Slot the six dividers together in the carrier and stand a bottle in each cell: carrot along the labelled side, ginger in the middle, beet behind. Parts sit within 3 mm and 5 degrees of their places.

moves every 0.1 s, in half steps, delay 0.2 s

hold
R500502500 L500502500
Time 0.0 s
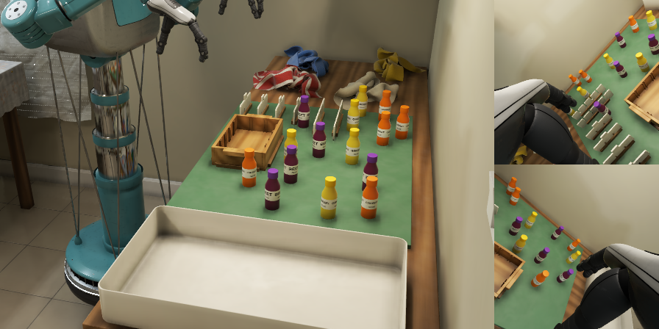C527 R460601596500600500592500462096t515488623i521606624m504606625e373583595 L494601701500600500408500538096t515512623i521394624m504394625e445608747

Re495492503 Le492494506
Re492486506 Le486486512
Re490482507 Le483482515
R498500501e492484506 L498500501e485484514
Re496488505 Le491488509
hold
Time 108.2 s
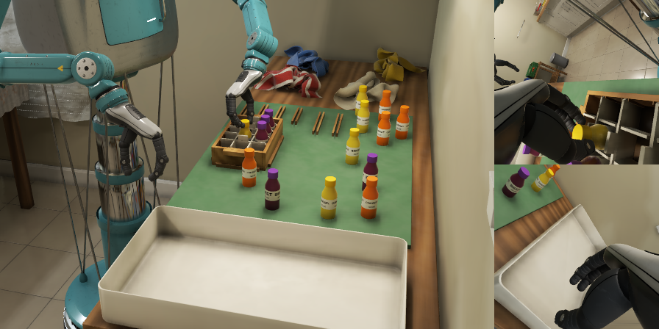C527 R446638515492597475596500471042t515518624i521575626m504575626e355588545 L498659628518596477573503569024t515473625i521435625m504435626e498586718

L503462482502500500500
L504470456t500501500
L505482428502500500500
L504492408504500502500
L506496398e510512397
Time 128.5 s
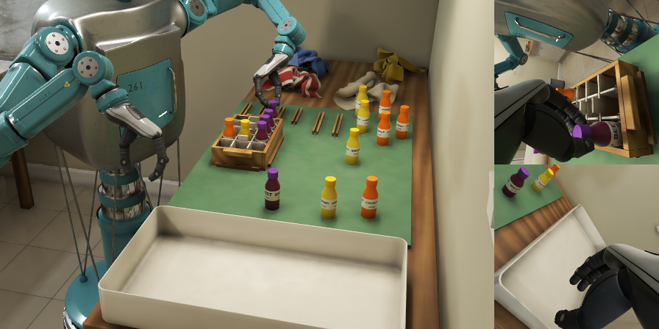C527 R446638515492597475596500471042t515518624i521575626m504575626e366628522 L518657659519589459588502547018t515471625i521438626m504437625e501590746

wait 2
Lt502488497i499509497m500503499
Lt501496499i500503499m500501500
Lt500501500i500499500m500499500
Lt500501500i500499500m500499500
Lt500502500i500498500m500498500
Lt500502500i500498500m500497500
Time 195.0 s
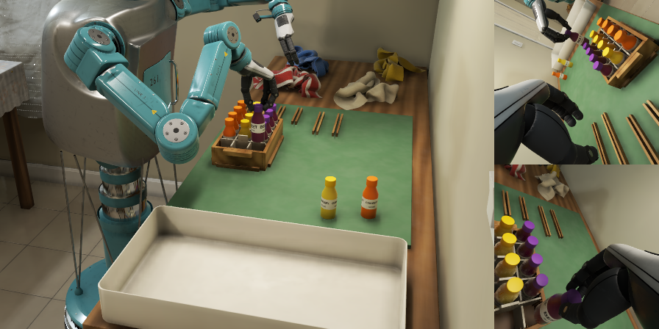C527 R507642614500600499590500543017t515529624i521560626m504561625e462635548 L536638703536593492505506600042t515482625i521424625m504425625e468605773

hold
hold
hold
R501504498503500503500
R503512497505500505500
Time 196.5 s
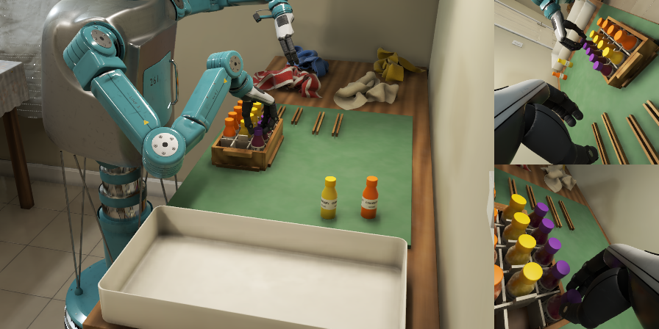C527 R507659614498600502590501543017t515529624i521560626m504561625e453644546 L536638703536593492505506600042t515482625i521424625m504425625e468605773

R500502500
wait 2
Rt500507499i500495499m500498500
Rt499500500i500499500m500499500
Rt500499500i500501500m500501500
R500502500500498500500t500499500i500502500m500502500
Rt500499500i500503500m500503500
R500500500t500498500i500503500m500503500
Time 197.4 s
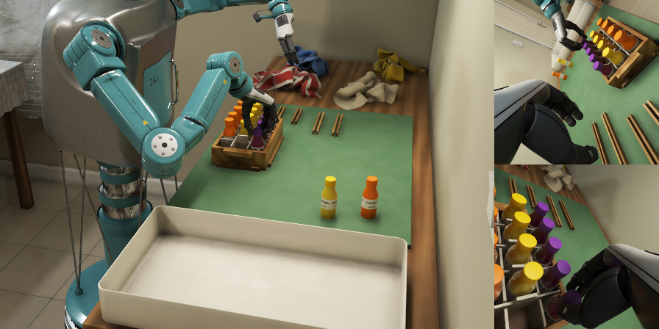C527 R507659614498600502590501543020t515527625i521561626m504562625e453644546 L536638703536593492505506600042t515482625i521424625m504425625e468605773

R500490500t500492500i500511500m500509500
R500478500t500490499i500512499m500511500
R505468495t500494499
R510462483t500498500
R523470461i500501500
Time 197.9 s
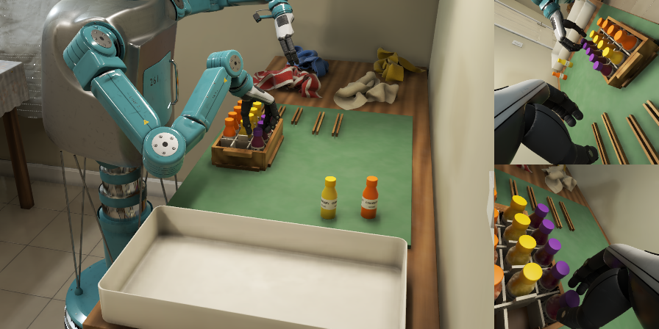C527 R507657614498600502590501544036t515520625i521571626m504571625e454643546 L536638703536593492505506600042t515482625i521424625m504425625e468605773

R538482439500498500500
R550492421500496500500
R553498412498494499500
R557500409498494499500
R556498407499494498500
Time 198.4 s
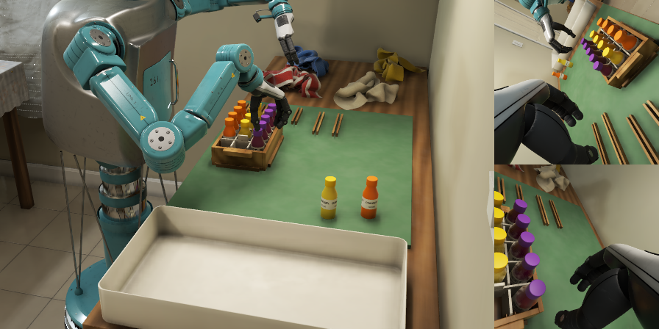C527 R515651602498600502589501545042t515518624i521575625m504575625e453638541 L536638703536593492505506600042t515482625i521424625m504425625e468605773

R556498407499494498500
R557500409
R557500409498496499500
R557500409498494499500
R557498409498494499500
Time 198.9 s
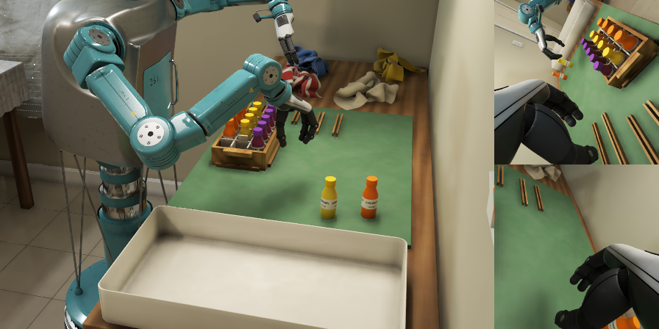C527 R530650577499600501587500550042t515518625i521575625m504575625e452632535 L536638703536593492505506600042t515482625i521424625m504425625e468605773

R555498411498496499500
R548504421499496498500
R539510436
R525516460498500499500
R512518482
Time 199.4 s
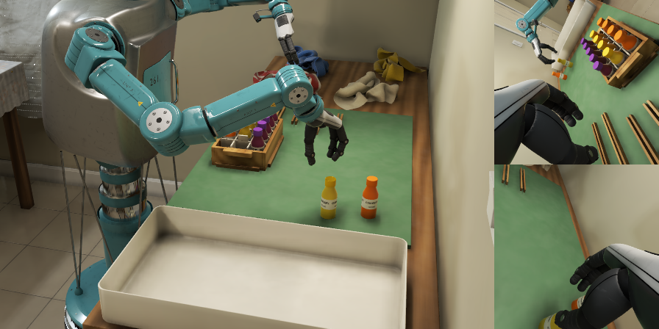C527 R545651552499600501584500555042t515518625i521575625m504575625e459623537 L536638703536593492505506600042t515482625i521424625m504425625e468605773

R502512493
hold
hold
hold
R501516502t500506500i500495500m500495500
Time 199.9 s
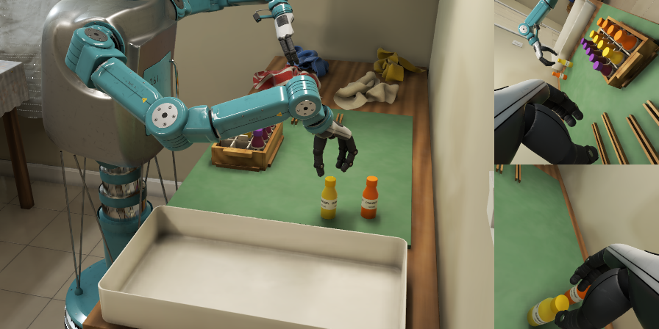C527 R547654548500600500584500554042t515518625i521575625m504575625e460623538 L536638703536593492505506600042t515482625i521424625m504425625e468605773

R501532502
R500538500t500506500i500495500m500495500
R500532500t500505500i500495500m500495500
R500520500t500504500i500496500m500495500
Rt500504500i500495500m500495500
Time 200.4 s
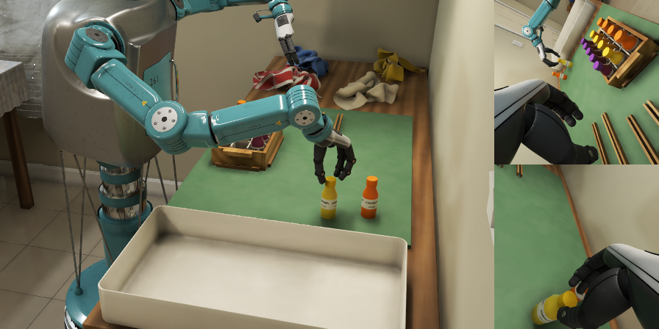C527 R547660548500600500584500554029t515525625i521569625m504569625e459626539 L536638703536593492505506600042t515482625i521424625m504425625e468605773

Rt500505500i500495500m500495500
Rt500505500i500495500m500495500
Rt500500499i500495500m500495500
Rt500503499i500499500m500499500
Rt501509498i500497499m501499499
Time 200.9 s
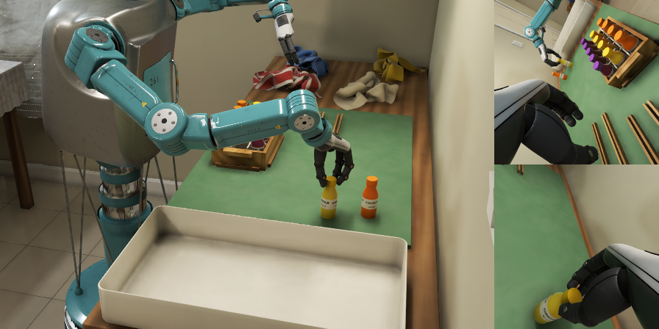C527 R547661548500600500584500554020t515528625i521563626m504563626e459626539 L536638703536593492505506600042t515482625i521424625m504425625e468605773

R500498500t501515496i500495498m501498498
R500490500t501515496i499493497
R499478504t501512497i499493498m500495498
R488462518t500508498i499494498
R476452533
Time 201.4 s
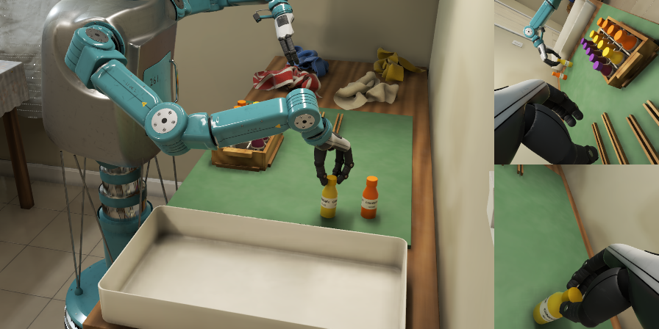C527 R547659549500600500584500554018t515531624i521563625m504564625e459626539 L536638703536593492505506600042t515482625i521424625m504425625e468605773

R458452552t501510497i500493498
R446456570t501512497i500492498
R440462578t501514496
R439466582502498499500
R437468583m500495498
